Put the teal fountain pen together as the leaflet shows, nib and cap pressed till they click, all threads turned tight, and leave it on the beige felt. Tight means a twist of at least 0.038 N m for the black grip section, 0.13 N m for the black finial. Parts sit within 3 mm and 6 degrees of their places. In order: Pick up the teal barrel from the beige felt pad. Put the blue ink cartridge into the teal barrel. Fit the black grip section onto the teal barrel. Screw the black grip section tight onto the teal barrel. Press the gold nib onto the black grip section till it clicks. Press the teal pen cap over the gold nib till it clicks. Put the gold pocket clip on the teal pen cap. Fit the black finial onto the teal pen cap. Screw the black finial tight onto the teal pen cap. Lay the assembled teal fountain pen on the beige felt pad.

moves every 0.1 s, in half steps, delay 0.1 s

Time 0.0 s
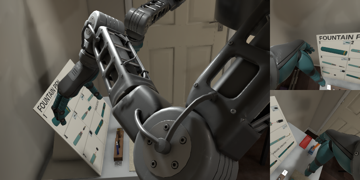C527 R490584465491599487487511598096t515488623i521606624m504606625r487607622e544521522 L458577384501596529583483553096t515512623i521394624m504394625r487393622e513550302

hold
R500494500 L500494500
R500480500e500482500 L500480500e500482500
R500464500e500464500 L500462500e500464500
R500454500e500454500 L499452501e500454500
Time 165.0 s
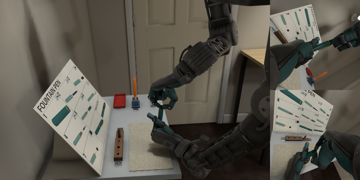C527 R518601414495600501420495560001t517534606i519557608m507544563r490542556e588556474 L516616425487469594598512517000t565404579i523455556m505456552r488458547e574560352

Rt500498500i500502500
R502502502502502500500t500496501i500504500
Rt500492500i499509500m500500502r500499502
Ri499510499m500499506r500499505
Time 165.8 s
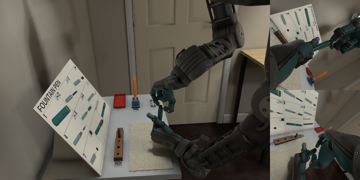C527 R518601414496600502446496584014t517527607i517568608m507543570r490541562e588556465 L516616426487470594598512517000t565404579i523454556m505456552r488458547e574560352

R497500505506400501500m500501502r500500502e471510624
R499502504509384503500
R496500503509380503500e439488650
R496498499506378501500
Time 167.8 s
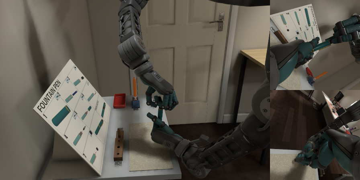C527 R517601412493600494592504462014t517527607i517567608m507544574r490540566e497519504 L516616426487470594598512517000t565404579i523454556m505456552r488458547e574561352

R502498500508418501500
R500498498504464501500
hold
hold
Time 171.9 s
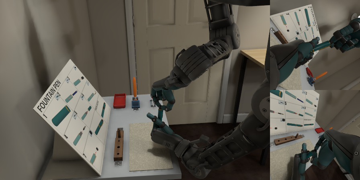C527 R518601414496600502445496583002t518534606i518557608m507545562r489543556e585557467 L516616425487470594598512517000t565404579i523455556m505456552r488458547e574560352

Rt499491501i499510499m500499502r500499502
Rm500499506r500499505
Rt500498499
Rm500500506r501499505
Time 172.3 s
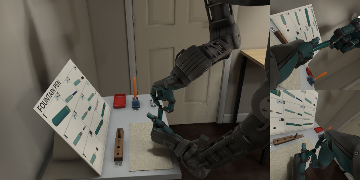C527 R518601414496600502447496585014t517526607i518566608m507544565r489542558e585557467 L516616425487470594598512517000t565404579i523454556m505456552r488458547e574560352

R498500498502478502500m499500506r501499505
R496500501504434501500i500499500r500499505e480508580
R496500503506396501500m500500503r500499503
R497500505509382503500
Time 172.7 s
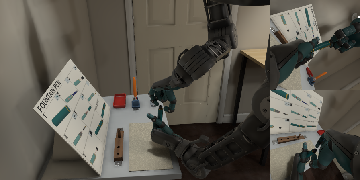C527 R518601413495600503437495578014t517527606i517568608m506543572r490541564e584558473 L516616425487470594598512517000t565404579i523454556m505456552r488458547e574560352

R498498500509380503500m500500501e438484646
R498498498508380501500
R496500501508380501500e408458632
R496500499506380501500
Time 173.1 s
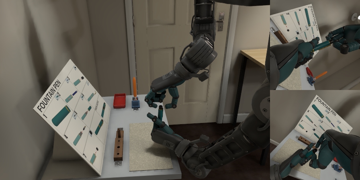C527 R517601414491600504401491494013t517527606i517567608m506543574r490540566e572555502 L516616425487470594598512517000t565404579i523454556m505456552r488458547e574560352

R496498499506380501500
R497498496506382501500e377434578
R497498496506386499500
R496498499506394499500
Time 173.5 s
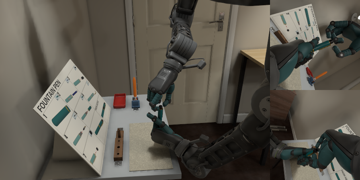C527 R517601414487599501440493421013t517527606i517567608m506543574r490540566e549544523 L516616426487470594598512517000t565404579i523454556m505456552r488458547e574560352

R498496498506402499500
R499498496506406499500
R497498494506406499500
R497498496506406499500
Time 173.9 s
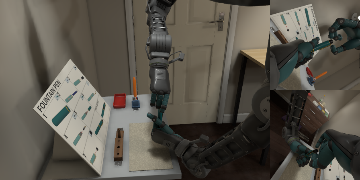C527 R517601413488599497508498400013t517527606i517567608m506543574r490540566e523530526 L516616426487470594598512517000t565404579i523454556m505456552r488458547e574560352

R498498498506406499500
R500500498508404499500
R501500496508396501500
R503498495508386501500
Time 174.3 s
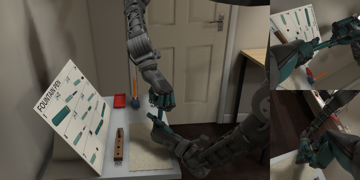C527 R517601413490599494568502427013t517527606i517567608m506543574r490540566e500517513 L516616426487470594598512517000t565404579i523454556m505456552r488458547e574560352

R503498495510380500500
R503498495510380500500
R503498495508414499500
R502498498506460499500
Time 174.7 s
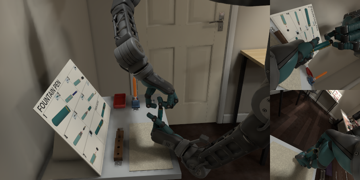C527 R518601413494600493600506502013t517527606i517567608m506543574r490540566e490514492 L516616425487470594598512517000t565404579i523454556m505456552r488458547e574560352

R500498502
hold
hold
hold
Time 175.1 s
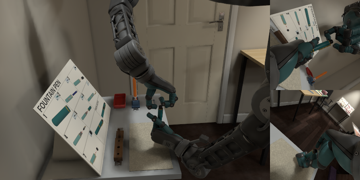C527 R518601413496600495598505519013t517527606i517567608m506543574r490540566e489514487 L516616426487470594598512517000t565404579i523454556m505456552r488458547e574560352

Rt500502500i500498500
Rt500505500i500495500
hold
Ri501495500
Rt500502500i501495500
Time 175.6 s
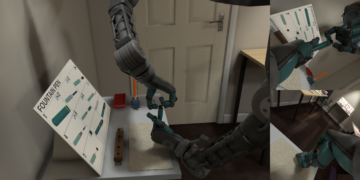C527 R518601412496600495598505519008t517531606i518563608m506543574r490540566e489514487 L516616425487470594598512517000t565404579i523454556m505456552r488458547e574560352

Ri501495500
Rt500502500i500495500
Rt500503500i500495500
Rt500501499i500498499
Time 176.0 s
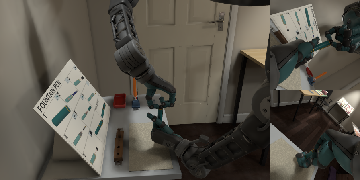C527 R518601412496600495598505519003t517532606i519558608m506543574r490540566e489514487 L516616425487470594598512517000t565404579i523454556m505456552r488458547e574560352

Rt501505497i501495496m500500498r500500498
Rt501509495i502491494m500500497r500500497
R498500500496534501500t501510495m500500497r500500497e507500533
R498500500494582499500t501510495i502489494m500500497r500500497
R497500505491612497500m500500497r500500497e536506610
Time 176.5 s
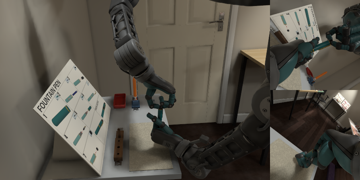C527 R518601412495600494600506503001t517534606i519557608m506543571r490540563e489514489 L516616425487470594598512517000t565404579i523454556m505456552r488458547e574560352

R496500503489618498500t501510495m500500497r500500497
R496500501489612498500m500500497r500501497e561520604
R498500500491604497500e578536593
R498500502492600499500m500500497r500501498
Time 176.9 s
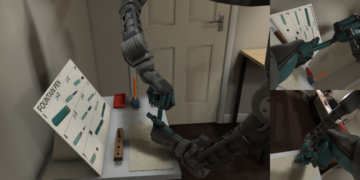C527 R517601412492599494577503436001t517534606i518557608m506543567r490540559e498516510 L515616426487470594598512517000t565404579i523454556m505456552r488458547e574561352

R499500504492596499500
R499500504492594499500m500501497r500501498
R500502502492594499500
R500502502492596501500
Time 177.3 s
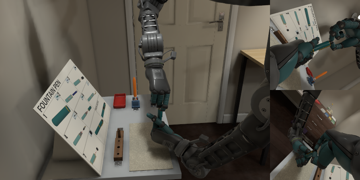C527 R517601413490599496510497401001t517534606i518557608m506544564r490542557e518527524 L516616426487470594598512517000t565404579i523454556m505456552r488458547e574560352

R501502504492598501500
R499502506492606501500
R501502504492614499500
R503500504492618499500e630566428
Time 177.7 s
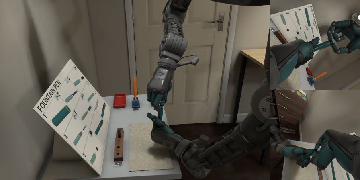C527 R516601414489599499442492419001t517534606i518557608m506544563r490542556e545541525 L516616426487470594598512517000t565404580i523454556m505456552r488458547e574560352

R503500504494620501500
R503502504494622501500e607554386
R504502501492624499500
R504502501492622499500e579530360
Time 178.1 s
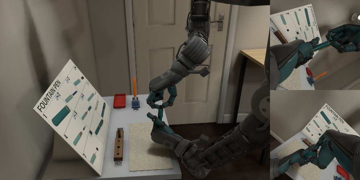C527 R517601414491600502401491492001t517534606i519557608m506544563r490542556e570554507 L516616426487470594598512517000t565404580i523454556m505456552r488458547e574560352

R504500501494622499500
R504500499494622499500
R506500499494614499500t501507497i502491495r500501500e532494359
R504502499498572498500t500503499i500497499
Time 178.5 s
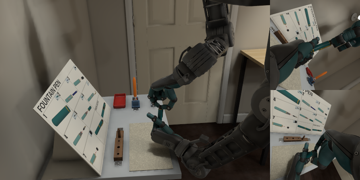C527 R517601414494600502423494563001t518534606i519557608m506544563r490542556e585558477 L516616426487470594598512517000t565404580i523454556m505456552r488458547e574560352

R502500502500528498500t500499500i500501500r500499500
Rt500496501i499503500r500499500
Rt500495500i500505499
Rt500491501i499510499m500499505r500499504
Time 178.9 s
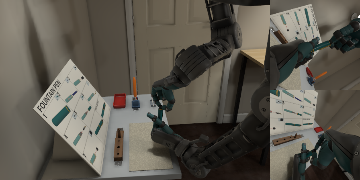C527 R518601414496600502447496585005t518532606i518559608m506544563r490542556e586557466 L516616426487470594598512517000t565404580i523454556m505456552r488458547e574560352

R498500498t500496500i499508500m500500506r500499505
Ri499504500m500500506r500500507
R498500500502492500500m500500506r500499506
R498500500504452501500
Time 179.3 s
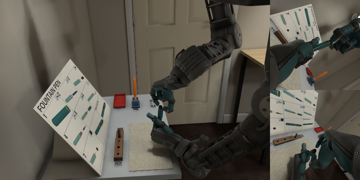C527 R518601414496600502447496585014t518526607i517567608m506544569r490541561e586557466 L516616425487470594598512517000t565404580i523454556m505456552r488458547e574560352

R498500500507408503500m500500503
R499500504509384503500m500500502r500500501e458502644
R496500503508380501500
R496500501508380501500
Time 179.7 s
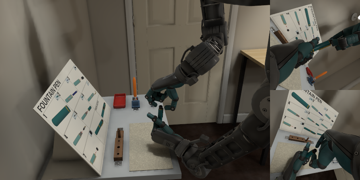C527 R517601414492600504407491535014t518527606i517567608m506544574r490540566e582558485 L516616426487470594598511517000t565404580i523454556m505456552r488458547e574560352

R498500498508380501500e415464639
R498500500508378501500
R496498501506378501500
R498498498506382501500e379436590
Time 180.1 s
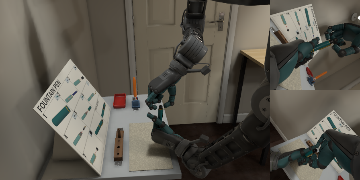C527 R517601414489599503409491461014t518527606i517567608m506543574r490540566e565551512 L516616426487470594598511517000t565404580i523454556m505456552r488458547e574560352

R499498496506386501500
R497498496506392499500
R498498498506400499500
R498498498506406499500
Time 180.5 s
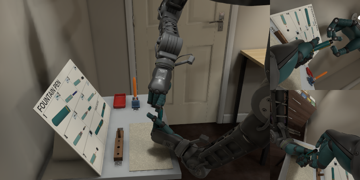C527 R517601413487599498475495403014t518527606i517567608m506543574r490540566e540538526 L516616426487470594598512517000t565404580i523454556m505456552r488458547e574560352

R500500498506408499500
R499498496506408499500
R499498496508406499500
R500500498508404499500
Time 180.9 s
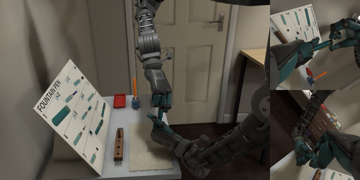C527 R517601413489599494540499408014t518527606i517567608m506543574r490540566e514525523 L516616426487470594598512517000t565404580i523454556m505456552r488458547e574560352

R502500498508402499500
R504500497508392501500
R504498497510382500500
R504498497510378500500
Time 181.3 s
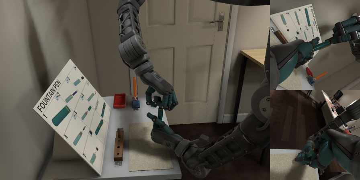C527 R517601413492599493591505460014t518527606i517567608m506543574r490540566e496516507 L516616426487470594598512517000t565404580i523454556m505456552r488458547e574560352

R504498497510394500500
R504498497506438499500
R502500500504478499500
R500500502502496500500
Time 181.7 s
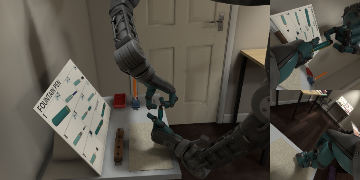C527 R518601412496600494598505518014t518527606i517567608m506543574r490540566e490515488 L516616425487470594598512517000t565404580i523454556m505456552r488458547e574560352

hold
Rt500505500i501495500
hold
Ri501495500
